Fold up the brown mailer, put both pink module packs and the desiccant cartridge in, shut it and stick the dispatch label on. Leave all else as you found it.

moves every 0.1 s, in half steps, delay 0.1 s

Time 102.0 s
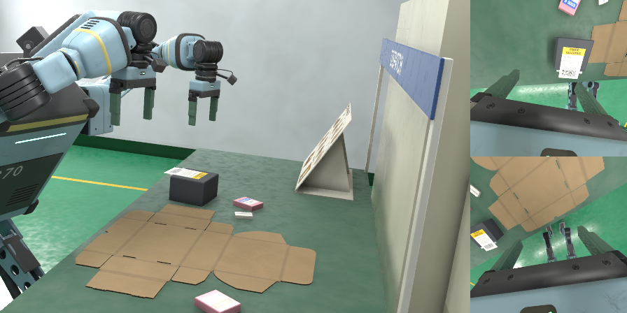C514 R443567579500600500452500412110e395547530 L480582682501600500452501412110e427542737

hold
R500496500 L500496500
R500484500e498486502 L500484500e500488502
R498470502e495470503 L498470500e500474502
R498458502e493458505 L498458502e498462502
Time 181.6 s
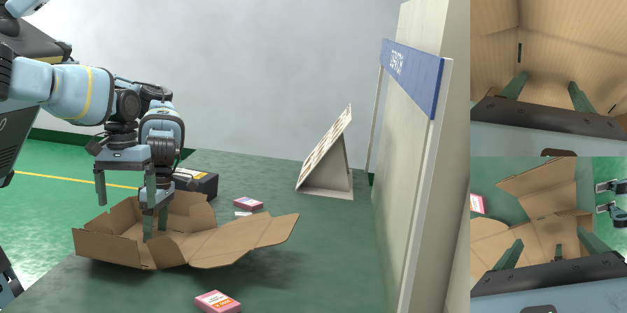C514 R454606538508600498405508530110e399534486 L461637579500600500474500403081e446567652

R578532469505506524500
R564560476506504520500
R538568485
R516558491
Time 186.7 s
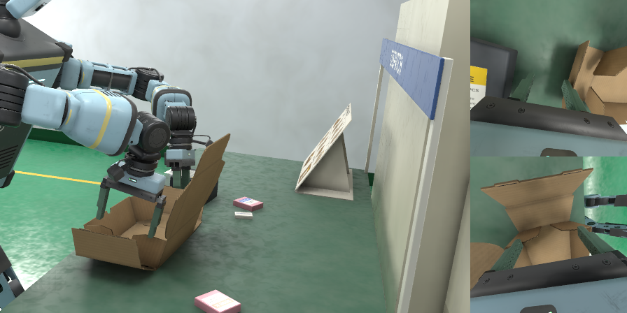C514 R450616535482598505404482520110e401543486 L472624626511596473473476407059e432561709

L483462431474502507500
L482474427470502508500
L483486425467502510500
L483492423467502510500e508520483
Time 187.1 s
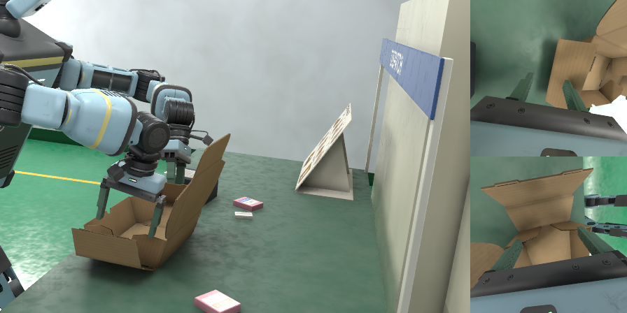C514 R450616535482598505404482520110e401543486 L468617611504588453474456414059e434564706

L481498421474502507500e513516474
L481500423483502503500
L481504433496500499500
L485504446509498498500
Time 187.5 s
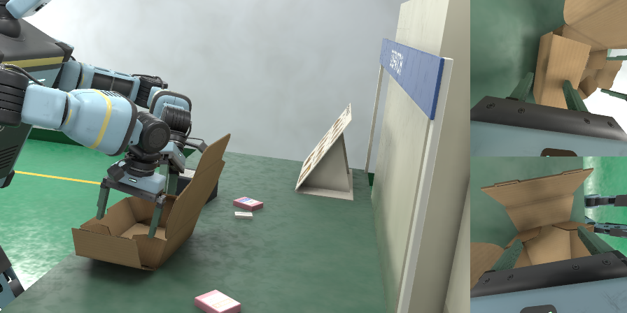C514 R450616535482598505404482520110e401543486 L464617595502581442474444421059e438567699

L488504467517498495500
L495506487520498494500
L498504498515500497500
hold
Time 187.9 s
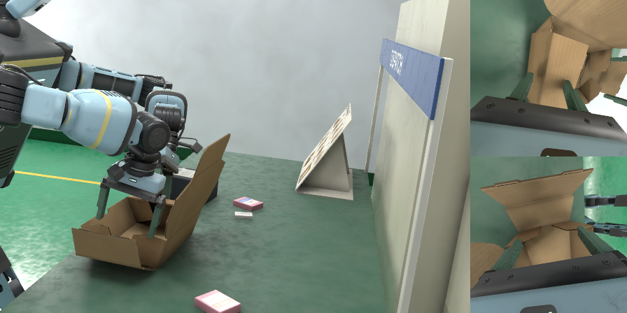C514 R450616535482598505404482520110e401543486 L462617591505587452474455415059e442564691

hold
hold
R484526507498502498500
R475538513496502491495
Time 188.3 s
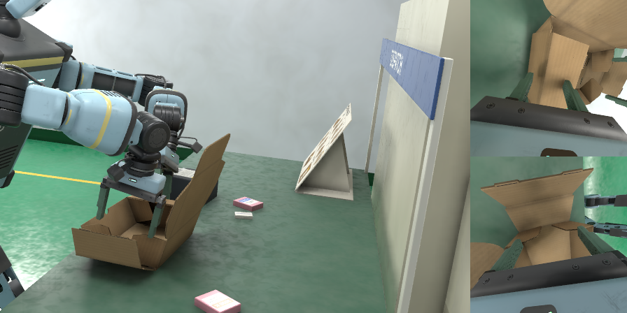C514 R449617536485599504403484521109e400542485 L462617591505588452474455415059e442564691

R477542512496500489500
R489538506497498493494
R499540504498500498500
R509544504499506496494e509512508 L500506498
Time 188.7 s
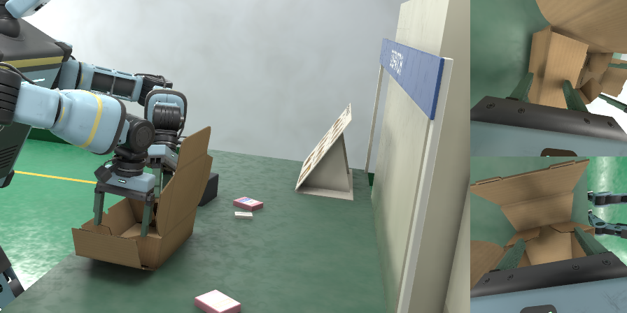C514 R447619537493600501403493522096e399542484 L462617591505588452474455415059e442564691

R511550504498512491500
R509552504496514489494
R502554500
R496550497498504500494
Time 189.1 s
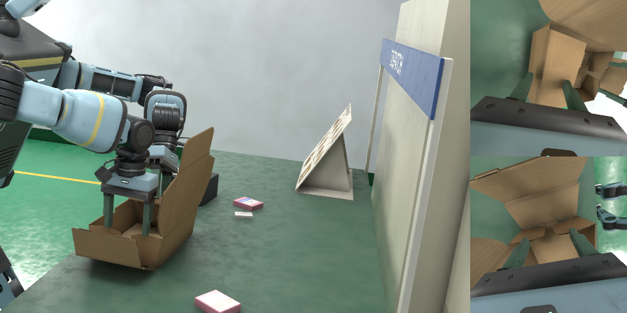C514 R450619539500600501404500529079e400541485 L462617591505588452474455415059e442565691

R493550494500500502500
R493544494500500502494
hold
R493538494499500506494
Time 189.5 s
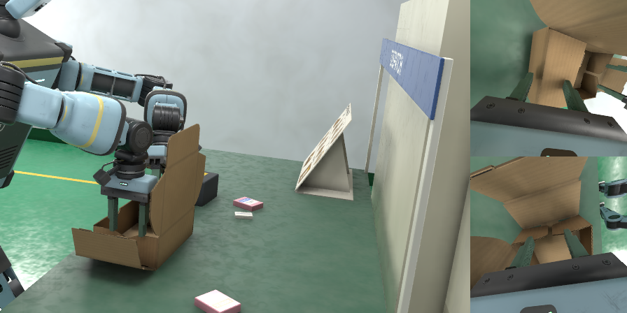C514 R450621539502600501405502530059e400541485 L462617591505588452474455415059e442565691

hold
R493536493499500504494
hold
R495536493499498504494
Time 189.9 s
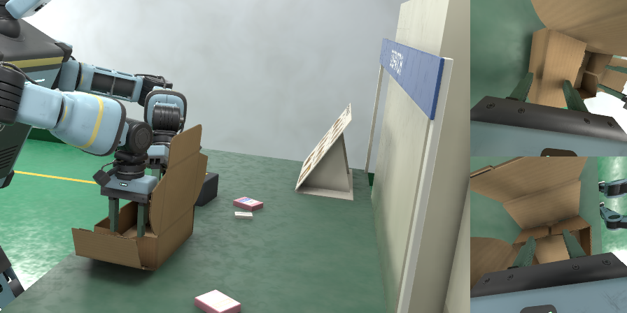C514 R450621539501600501405501530054e400542485 L462617591505588452474455415059e442565691

hold
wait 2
R495536493499500504504
hold
R493536494497500504504
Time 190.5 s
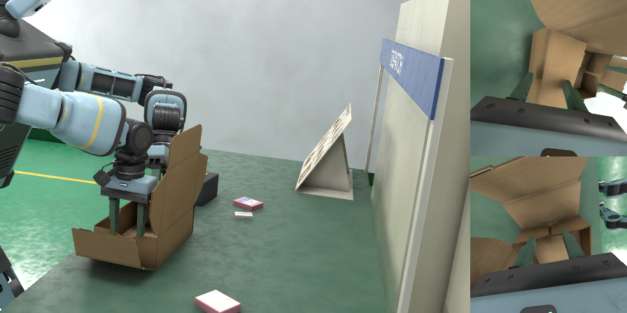C514 R450621539501600501405501530052e400542485 L462617591505588452474455415059e442565691

hold
R495536495499498504504
hold
R493536494499500504504
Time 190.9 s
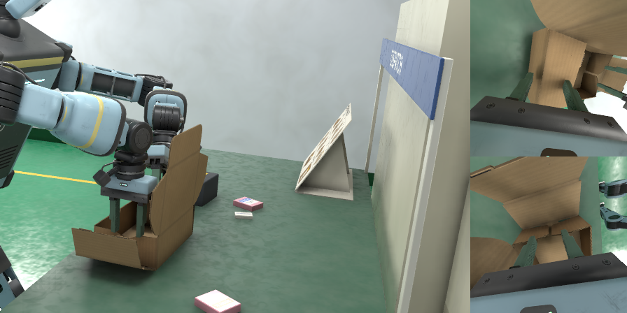C514 R450621539501600501405501530049e400542485 L462617591505588452474455415059e442565691

hold
R493536494499500506504
hold
R493536494499498506504
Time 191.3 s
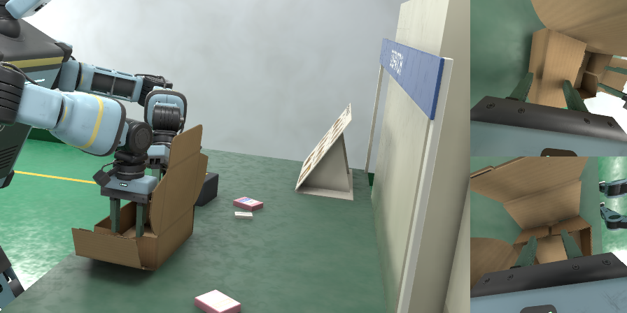C514 R450621539501600501405501530048e400542485 L462617591505588452474455415059e442565691

hold
R493536494499500504504
hold
R493534494499500506504
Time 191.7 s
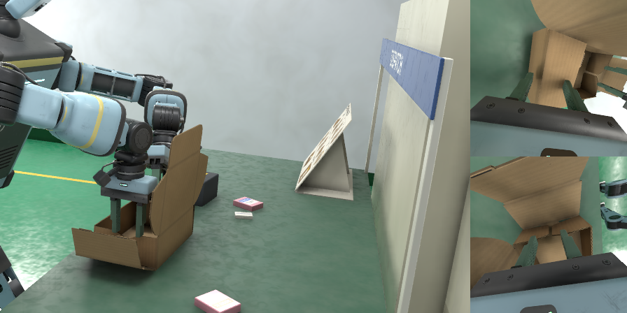C514 R450621539502600501405502530046e400542485 L462617591505588452474455415059e442565691

hold
R493536496499500506504
hold
R493534496501500504504
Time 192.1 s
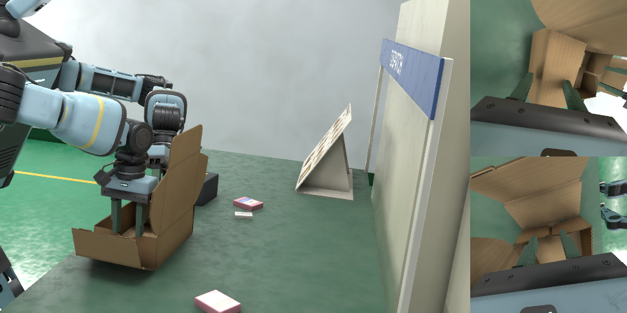C514 R451621539501600500405501530044e400542485 L462617591505588452474455415059e442565691

hold
R491534496499500506504
hold
R490536498499498506504
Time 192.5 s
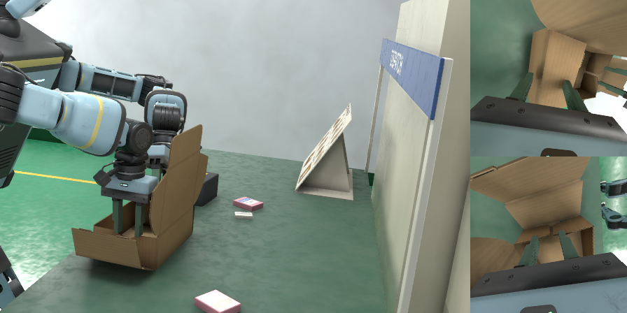C514 R451621539503600500405503530038e400542485 L462617591504588452474455415059e442565691

R488534498502498509504
R486534499502500511505
hold
L502504498502498498495
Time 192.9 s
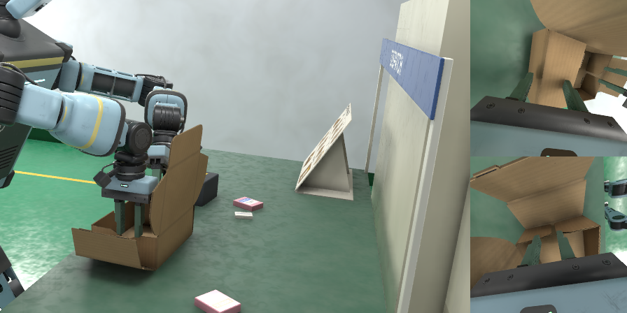C514 R452621538504600500405504530032e400542485 L462617591504588452474455415059e442565691

L506508493514496493500
L511514488528496485493
L513518488537494477493e524472431
L512522492541492472500e522470423
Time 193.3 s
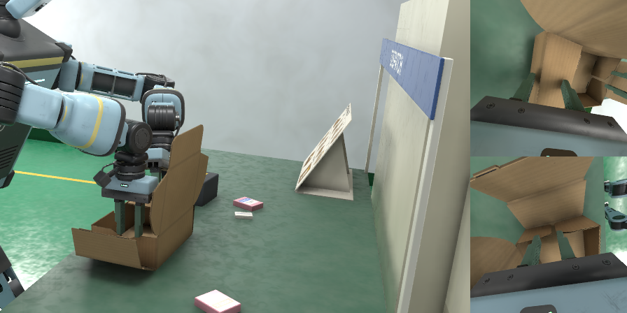C514 R452621538504600500405504530032e400541485 L463619590515594468473473408048e445561682

L515528499537492467493
L515536505530492465500
L520548510513494464493
L521554517501498465500
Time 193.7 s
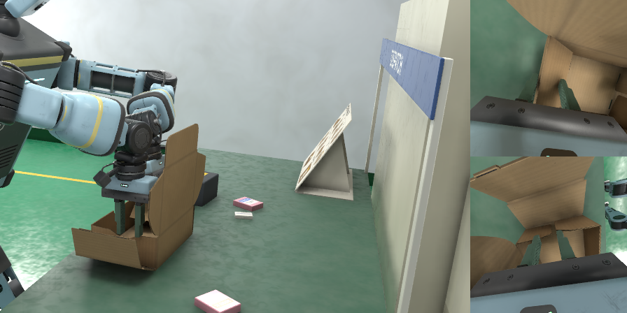C514 R452621538505600500405504530032e400541485 L466625590539591489475499403036e447560671

L517544526496500479493
L512526531498500491500
L512518531502498498493e498498520
Le501496506
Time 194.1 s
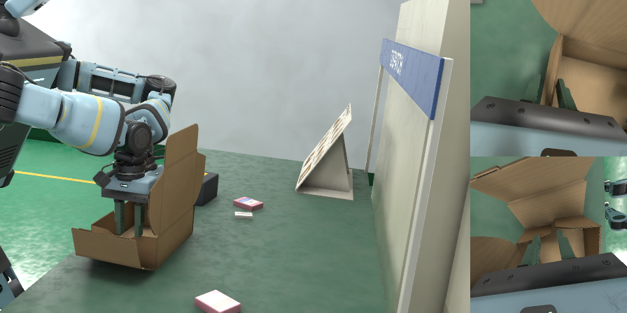C514 R451621538504600500405504530032e400541485 L468630594548586485474498403026e446563675

L507512516506498501494
hold
L507510514
R486532499500500510510 L507514514
